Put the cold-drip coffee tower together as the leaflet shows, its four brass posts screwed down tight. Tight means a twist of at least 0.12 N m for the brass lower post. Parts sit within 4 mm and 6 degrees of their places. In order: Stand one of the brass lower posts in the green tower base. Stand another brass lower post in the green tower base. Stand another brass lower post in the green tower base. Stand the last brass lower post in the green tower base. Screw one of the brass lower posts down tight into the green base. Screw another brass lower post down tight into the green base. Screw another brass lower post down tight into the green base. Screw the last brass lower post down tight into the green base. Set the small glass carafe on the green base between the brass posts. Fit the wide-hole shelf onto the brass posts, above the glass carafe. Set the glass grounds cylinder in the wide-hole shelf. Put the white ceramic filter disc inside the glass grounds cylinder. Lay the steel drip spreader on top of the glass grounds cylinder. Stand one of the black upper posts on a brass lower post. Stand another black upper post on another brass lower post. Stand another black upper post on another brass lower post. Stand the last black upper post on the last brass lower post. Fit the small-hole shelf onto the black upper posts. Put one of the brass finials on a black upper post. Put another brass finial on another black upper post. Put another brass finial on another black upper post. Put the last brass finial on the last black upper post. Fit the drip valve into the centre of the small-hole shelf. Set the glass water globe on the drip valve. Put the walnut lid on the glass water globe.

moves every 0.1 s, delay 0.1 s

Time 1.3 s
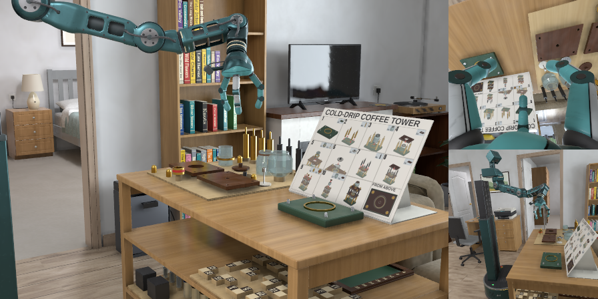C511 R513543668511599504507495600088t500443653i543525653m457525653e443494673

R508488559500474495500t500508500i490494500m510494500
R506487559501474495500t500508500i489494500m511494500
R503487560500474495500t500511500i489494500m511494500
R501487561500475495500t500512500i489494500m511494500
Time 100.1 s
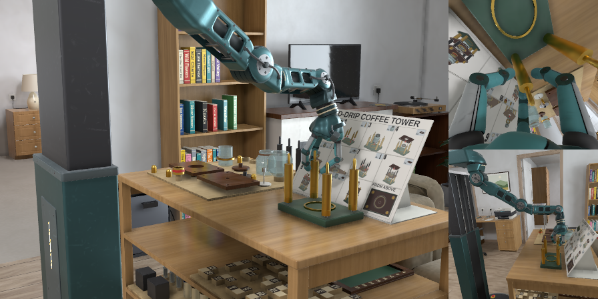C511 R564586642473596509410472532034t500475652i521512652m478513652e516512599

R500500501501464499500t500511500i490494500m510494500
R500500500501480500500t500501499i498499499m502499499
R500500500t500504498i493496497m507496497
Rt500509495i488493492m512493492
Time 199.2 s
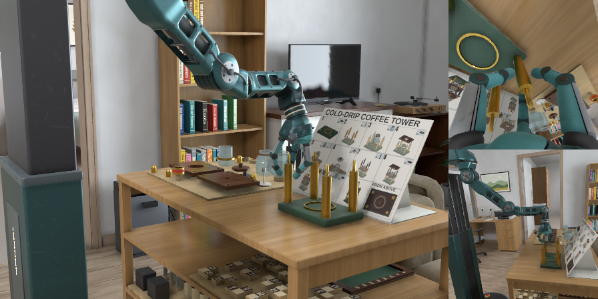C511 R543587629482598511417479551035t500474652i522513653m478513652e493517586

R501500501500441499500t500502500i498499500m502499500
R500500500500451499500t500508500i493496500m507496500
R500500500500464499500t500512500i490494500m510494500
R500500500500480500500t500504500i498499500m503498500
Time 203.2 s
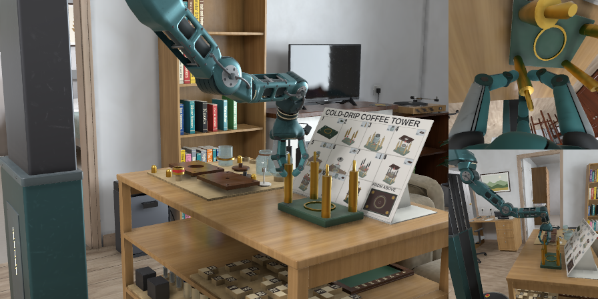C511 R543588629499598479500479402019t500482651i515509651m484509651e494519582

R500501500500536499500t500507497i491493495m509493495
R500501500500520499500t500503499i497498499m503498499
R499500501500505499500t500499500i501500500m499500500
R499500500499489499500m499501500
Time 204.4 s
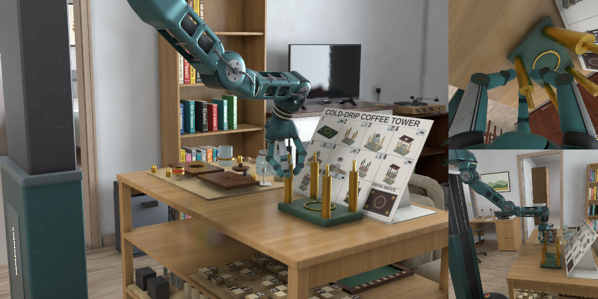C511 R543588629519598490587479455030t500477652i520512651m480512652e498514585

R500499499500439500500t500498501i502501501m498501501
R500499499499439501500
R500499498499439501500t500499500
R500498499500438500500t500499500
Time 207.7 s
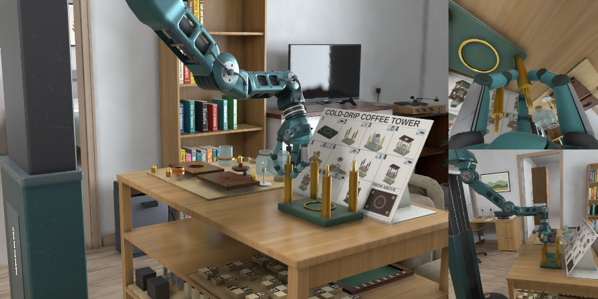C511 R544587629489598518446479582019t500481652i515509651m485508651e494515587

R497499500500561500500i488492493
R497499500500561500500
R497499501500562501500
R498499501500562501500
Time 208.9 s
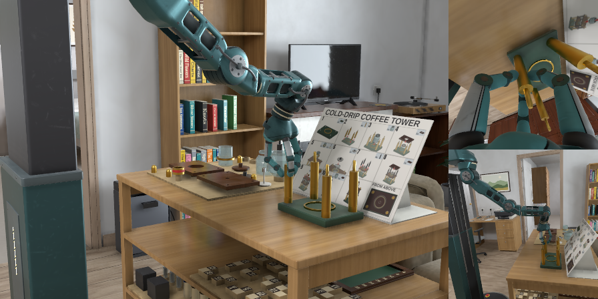C511 R543587629518598489587479455019t500482651i515509651m485509651e499513585

R501499502500561499500i488491493m511492493
R501499502500562499500i488491493m511492493
R501499501500560498500i488491493m511492493
R501499501501549498500i488491493m511492493
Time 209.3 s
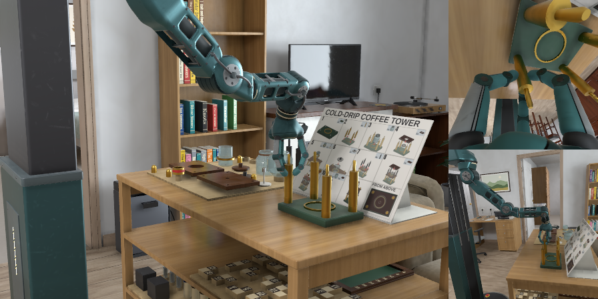C511 R543587629503598479521479405019t500482651i516509651m485508651e495518582

R501499501501536498500t500508497i491493495m508494496
R501499501500520499500t500503499i497498499m503498499
R500499501499505499500t500499500i501500500m499500500
R500499501499489499500t500499500m499501500
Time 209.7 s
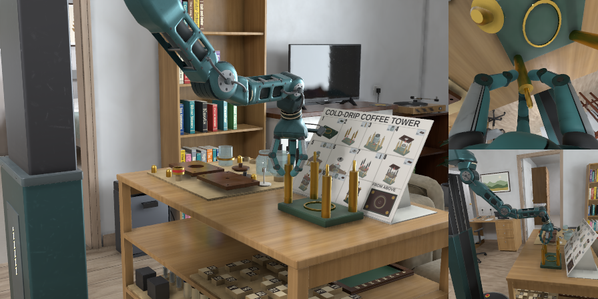C511 R543587629492598481469479407020t500481652i516509651m485509651e493521581

R500500500500475499500t500498500i501501500m498501500
R500500500500458499500t500497500i501500499m498501500
R499500499500446499500i502501499m497502500
R499499499500440500500
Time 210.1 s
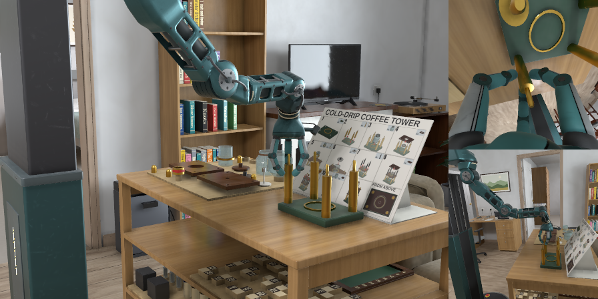C511 R543587630502598479510479403025t500478652i519511652m483510651e494519582

R499500499500439501500
R500500499500438501500t500498500m498501500
R500500499500438500500i502501501m497502501
R500499499500439500500t500498501
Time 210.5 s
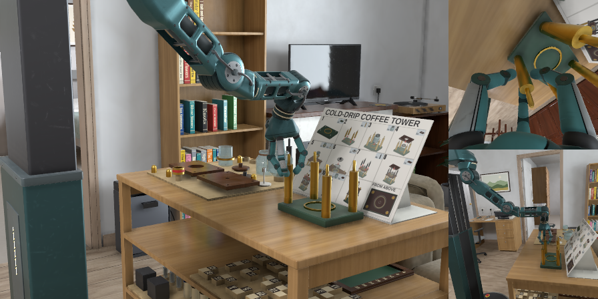C511 R543587629517598488581479445030t500477652i520512651m481511651e498514585

R500499499500439500500t500498501
R500500498500439501500
R500500499499438501500
R500499499499438500500
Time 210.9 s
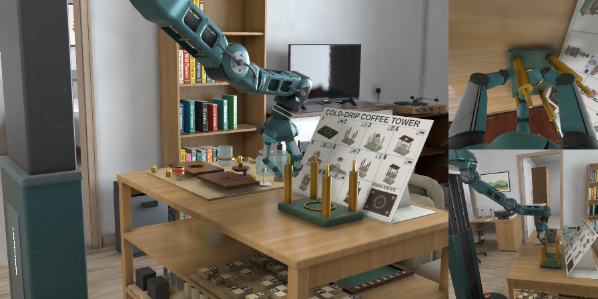C511 R543587629521598504596479517034t500475653i522512652m479512652e500510588

R500499499500438500500
R500500499500439500500
R501499500500439500500
R501500500500439500500
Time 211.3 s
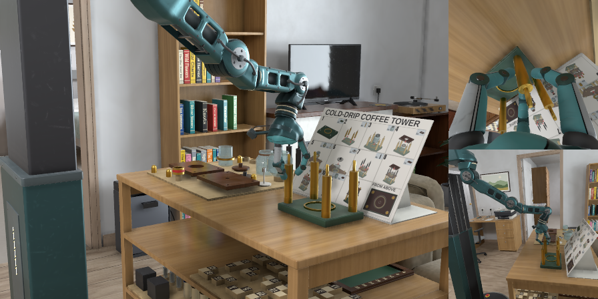C511 R543587629508598520539479590034t500474653i522512652m478512652e499509590

R501500501500439499500
R501500501500439499500
R500500501499438499500
R501500501499438500500
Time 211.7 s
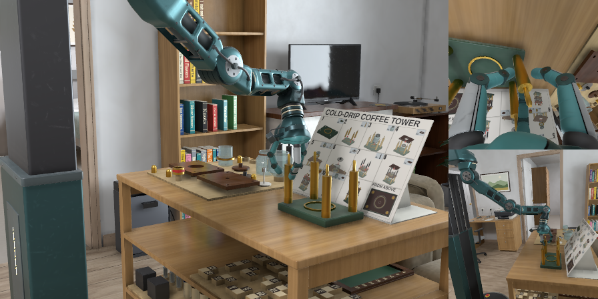C511 R543587629492598520466478591034t500474653i522513652m478512652e496513588

R500500501500439500500
R501500501501439500500
R500501500501441500500t500503500i499499500m502499500
R500500500500451499500t500509500i494496500m507496500
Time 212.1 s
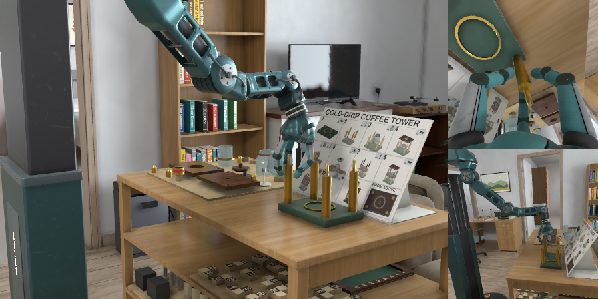C511 R543587630480598507408478532034t500474653i522513652m478512652e492518585

R500500500500464499500t500512500i491495500m510494500
R500500501500480499500t500502500i497499500m502499500
Rt500503498i497498498m504498498
Rt500507495i491495494m509495494
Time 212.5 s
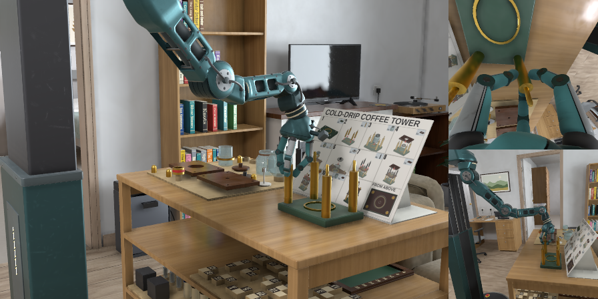C511 R544587629480598495404480479023t500480653i517510653m484509653e491521583

Rt500513493i486492491m514492491
Rt500512494
Rt500512495i486492493m513492493
R500499500501502501500
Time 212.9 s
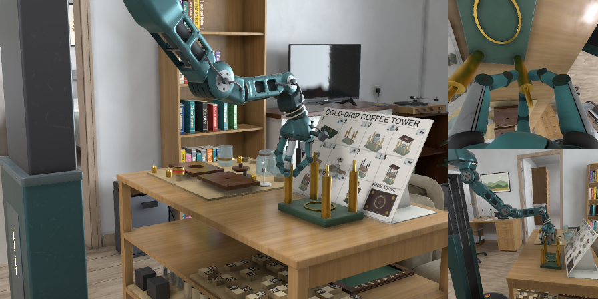C511 R544587629480598495404480479019t500482652i516509651m485508651e491521583

R500499499500512501500
R500499499500525500500
R499499499500541500500
R499499499500554500500
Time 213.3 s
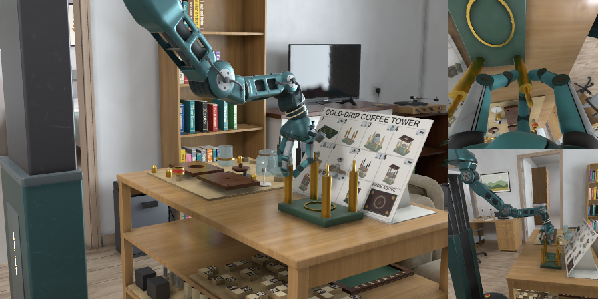C511 R544587629479598501402479502019t500482652i516509651m485508651e491520583

R498499499500560500500
R498499499499562500500
R498499499500562501500
R497499499500562501500
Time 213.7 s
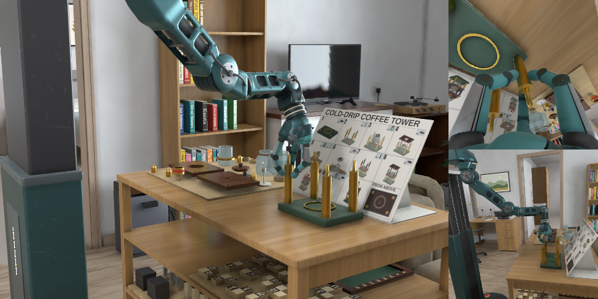C511 R544587629489598518446479582019t500482652i516509651m485508651e494515587

R497499500500561501500
R497499500499561501500
R497499501500562501500
R497499501500562501500
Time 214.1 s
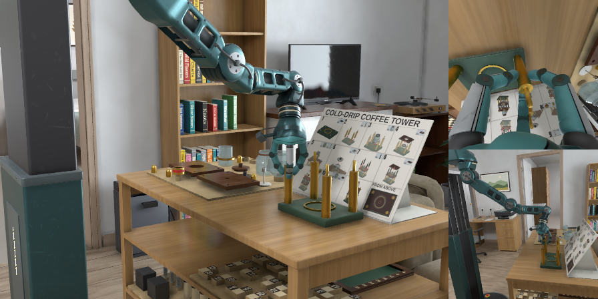C511 R543587629507598520528479594019t500482652i516509651m485509651e498509590

R498499502500561501500
R498499502500561500500
R498499502501561500500
R499499502501562500500
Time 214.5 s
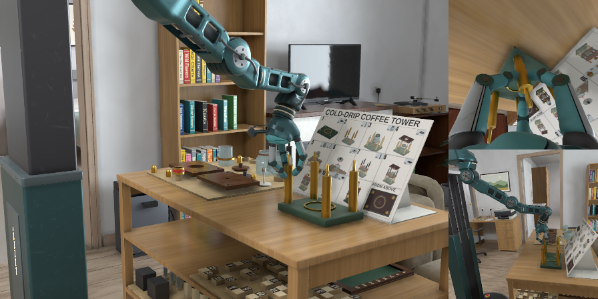C511 R543587629520598507590479538019t500482652i516509651m485509651e500508589

R499499503501562500500
R500499503501561500500
R500499502501561500500
R501499502501562500500
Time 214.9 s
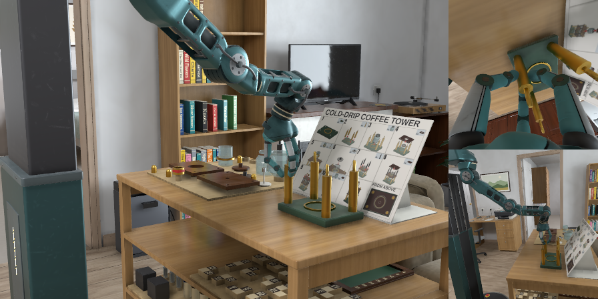C511 R543587629518598490587479455019t500482652i516509651m485509652e499513585

R501499502501562499500
R501499502500561499500
R501499501500561499500
R501499501500559500500
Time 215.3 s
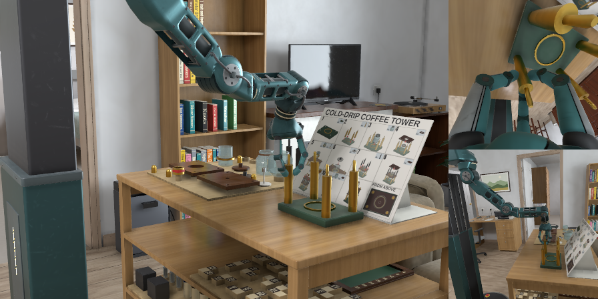C511 R543587629504598479520478405019t500482652i516509651m485509652e495519582

R501499500501549500500
R501499500501536499500t500509496i490493494m510493494
R500499500500520499500t500503499i496498498m504498498
R500499501499505499500t500499500i501500500m499500500
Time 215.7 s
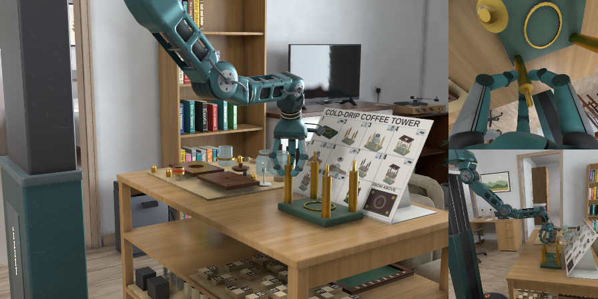C511 R543587629493598481470480407019t500482652i516509651m485509652e493521581

R499499501499489500500t500499500m499501500
R499500500500474500500t500498500i501501500m499501500
R499500499500458500500t500497500i501501500m498501500
R498500499500446500500t500495500i504502500m495503500
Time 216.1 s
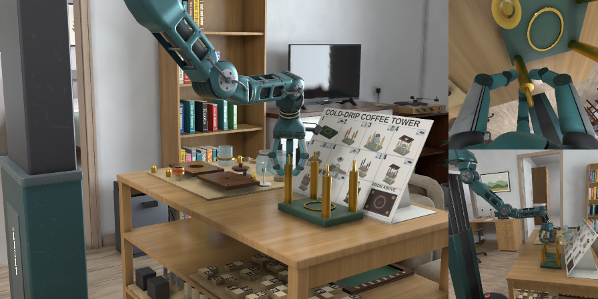C511 R543587630498598479491479403024t500480652i518510652m483510652e493520581

R498500499500440500500t500495500i504503500
R498501499500439501500i503502500
R499500499500439501500
R500500499500439500500t500499500
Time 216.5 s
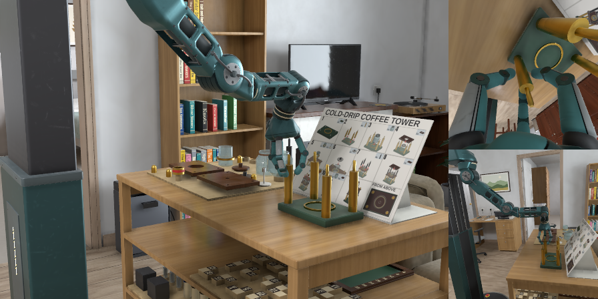C511 R543587629516598487574479436034t500475652i522513652m479512652e497515584

R500500498500438500500
R500499499499438500500
R499499499499439500500
R500499499500439500500
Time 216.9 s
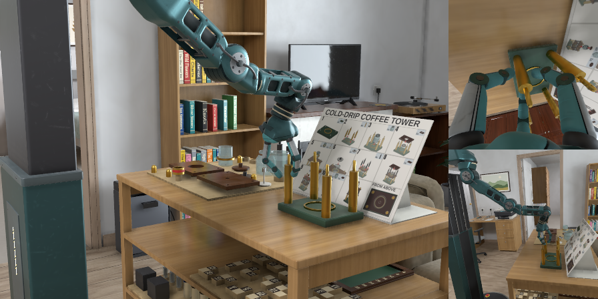C511 R543587629521598504596478517034t500474652i522513652m478513652e500510588

R500500499500439501500
R500500499499438501500
R501499500499438500500
R501499500500439500500
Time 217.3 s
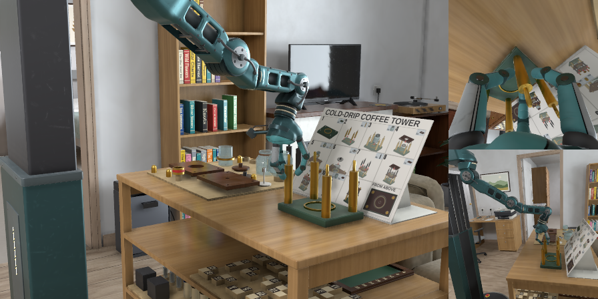C511 R543587629512598517557479579034t500474652i522513652m478513652e500508590

R501500500500439500500
R501500500500438499500
R500500500500438499500
R500500500500439500500
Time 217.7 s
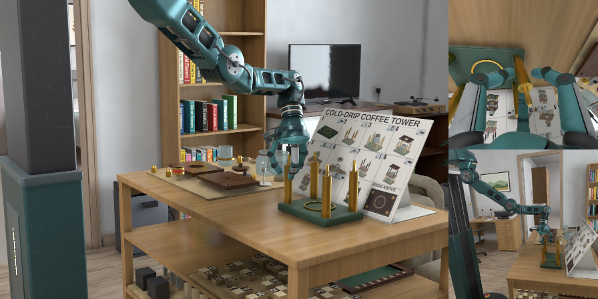C511 R543587629492598520465479591034t500474652i522513652m478513652e496513588

R501500501500439500500
R501500501500439499500
R500500501500439499500
R500500501500441500500t500503500i499499500m501499500
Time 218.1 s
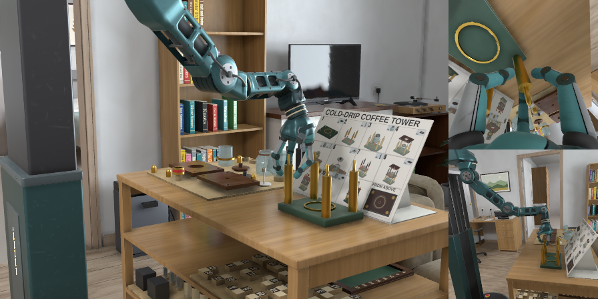C511 R543587629481598509412479542034t500474652i522513652m478513652e493517586

R501500501500451500500t500508500i494496500m506496500
R500501500500464499500t500512500i491495500m509495500
R500500500501480499500t500507500i491495500m509495500
Rt500502498i497499498m503498498
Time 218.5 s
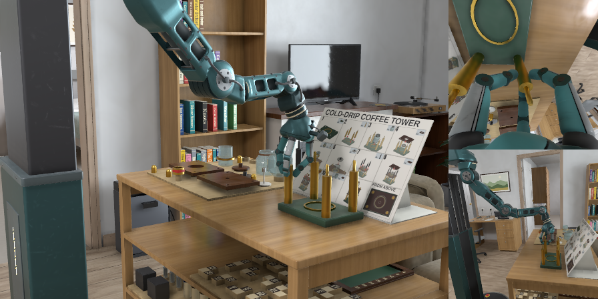C511 R544587629480598495404480481022t500481653i517510653m484509652e491520583

Rt500506496i492496495m507496495
Rt500508495i491495494m508495494
Ri492495495
Rm507496496
R500499500500502500500t500507497
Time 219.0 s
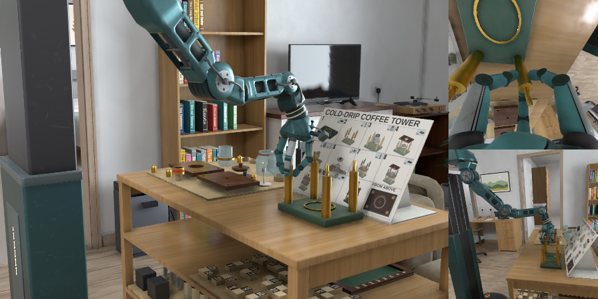C511 R544587629480598496404480479020t500482652i516509651m485509651e491521583

R500499500500512500500
R499499499500525500500
R499499499500542501500
R499499499500554501500i492495496m508495496
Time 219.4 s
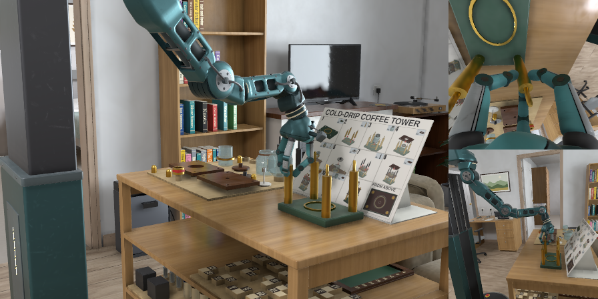C511 R544587629480598501402480502020t500482652i516509651m485509651e491520584

R498499499500560500500t500509496i490494495m509494495
R498499499499562500500t500510495i489493494m511493494
R498499499499562501500t500511494i488492493m512493493
R497499500499562501500t500511495
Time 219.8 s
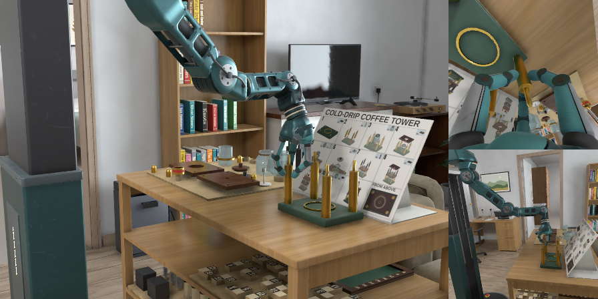C511 R544587629487598517438479575020t500482651i516509651m485509651e494515588

R497499500500561500500i488492493
R497499500500561500500i489492494m511493494
R497499501500562501500
R497499501500562501500
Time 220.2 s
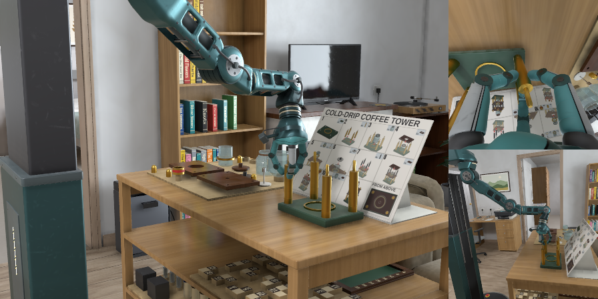C511 R543587629505598521518479596019t500482651i515509651m485509651e498510590

R498499502500561501500i489492494m511492493
R498499502501561501500
R499499502501561500500i489492494m511492493
R499499502501561500500i489492494m511492493
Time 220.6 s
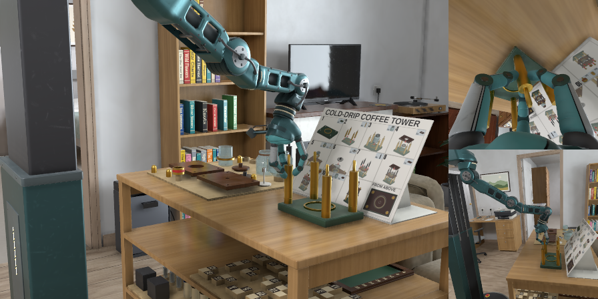C511 R543587629517598511580479557019t500482651i515509651m485509651e501508590

R499499503501562500500i489492493m511492493
R500499503501562500500i489492493m511492493
R500499502501561500500i489492493m512491493
R501499502501561500500i489492493m512491493
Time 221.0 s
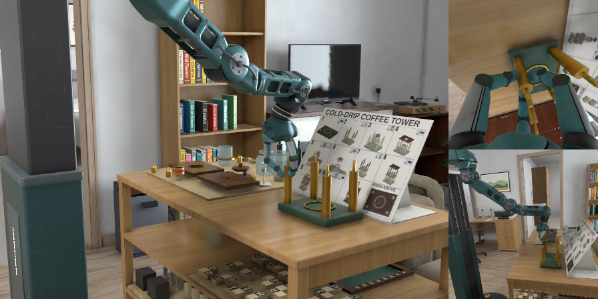C511 R543587629520598494594479475019t500482651i515509651m485509651e499512586

R501499502501562500500i489492493m511491493
R501499501500562500500i489492493m511491493
R501499501500561499500i489492493m511491493
R501499501500559499500i489492493m511491493
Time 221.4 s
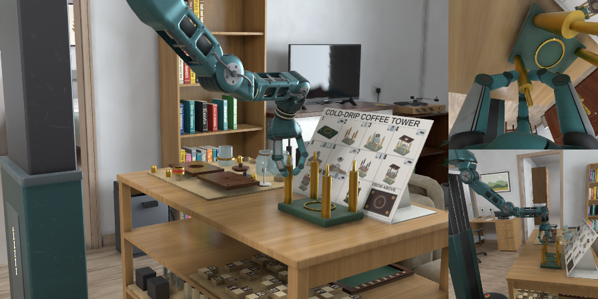C511 R543587629506598480531479407019t500482651i516509651m485509651e495518582

R501499500500549499500i489492493m511491493
R501499500500536499500t500507496i491494495m509493495
R500499500500519499500t500503499i497498499m503498499
R499499500500505500500t500499500i501500500m499500500
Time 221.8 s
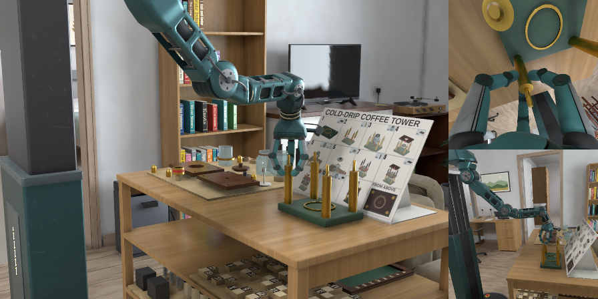C511 R543587629493598480470479407020t500482651i516509651m485509651e492521581

R499499500500489500500t500499500i501501500m499501500
R499499500500475500500t500498500i501501500m498501500
R499500500500458500500t500498500i501501500m498501500
R498500499499446500500t500497500i502501500m498501500
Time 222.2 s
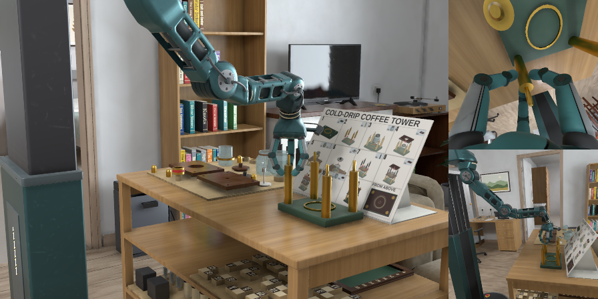C511 R543587630497598480484479404024t500480652i518510651m483510651e493521581

R498500499500440500500
R498500499500439501500t500497500i502501500m497502500
R500500499500438501500t500497501i502501501m497502501
R500500499500438500500i502501501
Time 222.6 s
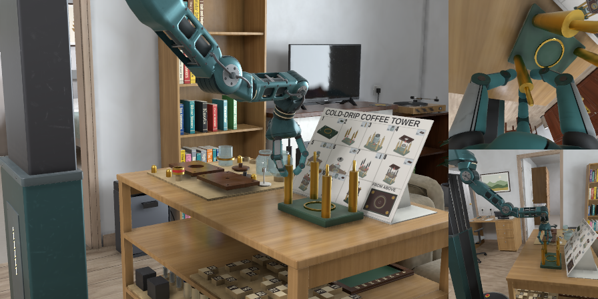C511 R543587629515598485567479429030t500477652i520512652m480511651e497515584

R499500499500439500500t500498501m498501501
R499499499500439501500i501501500
R500499499499439501500
R501499499499439500500
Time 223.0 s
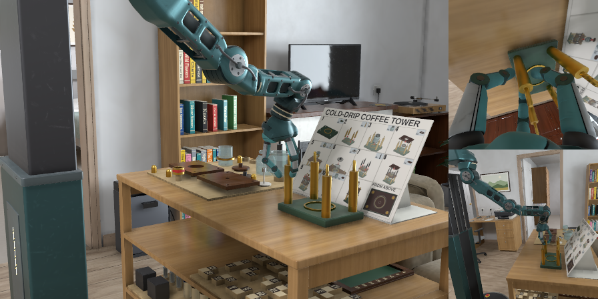C511 R543587629521598499598479495034t500475653i521512652m478512652e500511587

R500500499500439500500
R500500499500438500500
R500499499500438500500
R501499500499439500500
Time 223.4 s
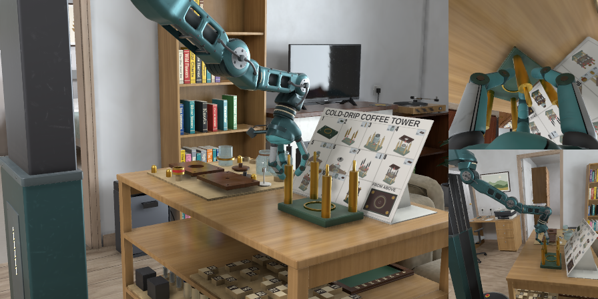C511 R543587629514598516566479572034t500475653i522513652m478513652e500508590

R501500500499439500500
R501500500500438500500
R500501500500438500500
R501500501500439499500
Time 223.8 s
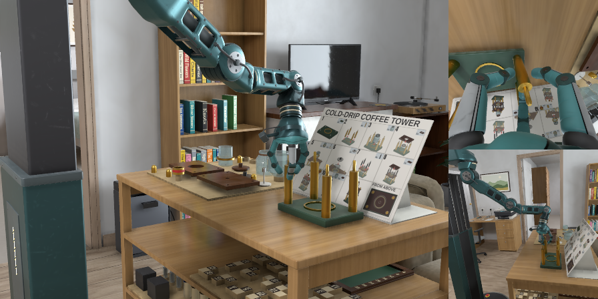C511 R544587629494598521476479595034t500475653i522513652m478513652e496513589

R501500501500439499500
R500500501500439500500
R500500501500439500500
R500500501500441499500t500503500i498499500m502499500
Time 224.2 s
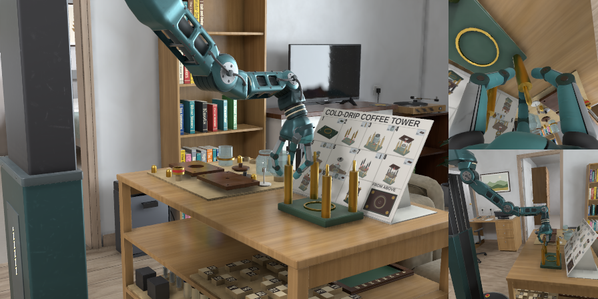C511 R543587629482598511417479551034t500475653i522513652m478513652e493517586

R501500500500451499500t500509500i493496500m507496500
R500500500500464500500t500512500i490494500m510494500
R500500500501480500500t500502499i498499499m502499499
Rt500505497i495497497m505497497
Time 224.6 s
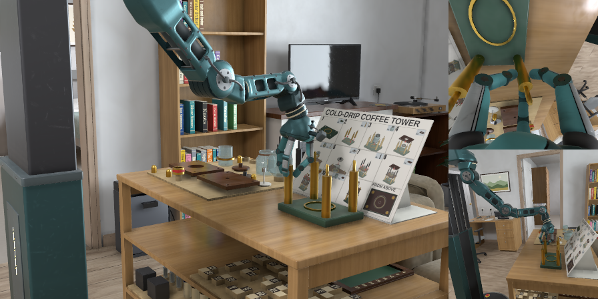C511 R544587629479598496403479485023t500481653i517510653m483510653e491520583

Rt500509494i489494493m510494493
Rt500513494i486492492m514492492
R500499500500500500500
Ri487492493
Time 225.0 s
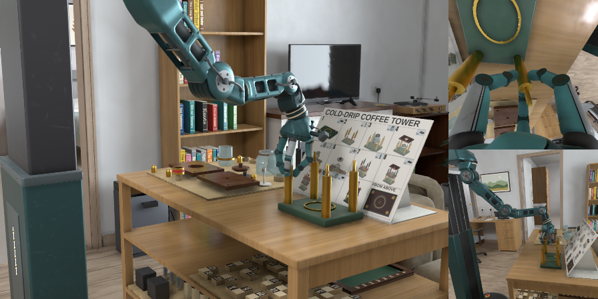C511 R544587629480598496405479479019t500482652i515509651m485509651e491521583

hold
R500499500500502500500t500514493i484491491m515491491
R500499500500512500500t500516492i483490490m517490490
R499499500500525500500i482489490m518489490
R499499499500542500500
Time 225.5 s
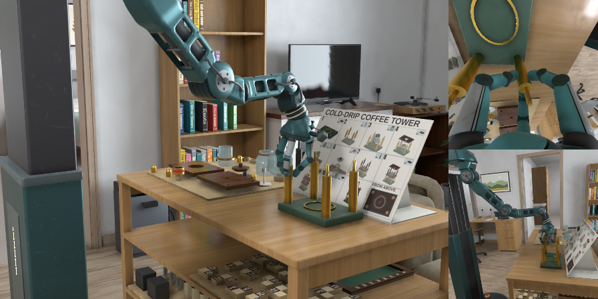C511 R544587629480598499402479495019t500482652i515509651m485508651e491521583

R499499499500554501500m517489490
R499499499500560501500
R498499499499561500500
R498499499499562500500
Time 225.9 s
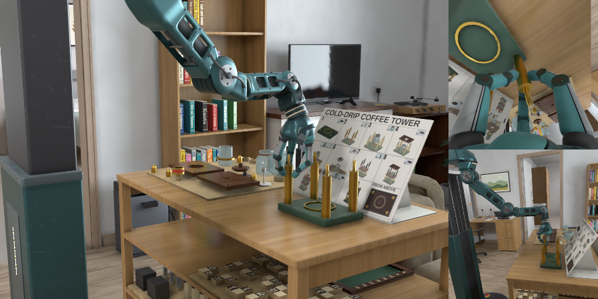C511 R544587629483598513422479559019t500482652i515509651m485508651e492518585

R498499500500562500500
R498499500500562501500
R497499500500561501500
R497499501500561501500i483489489m517489489
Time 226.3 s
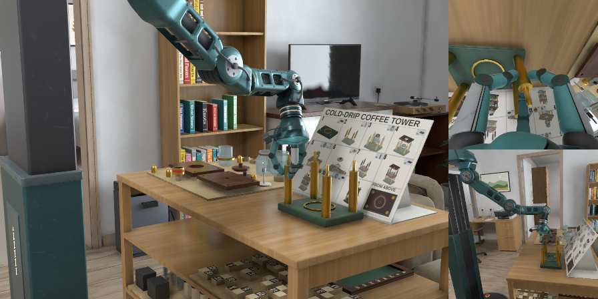C511 R543587629502598521507479597019t500482652i515509651m485509651e497511590

R498499501500561501500i483489489m517489489
R498499501500561501500i483489489m517488489
R498499502500561501500i483489489m517488489
R499499502501561500500i484489489m517488489
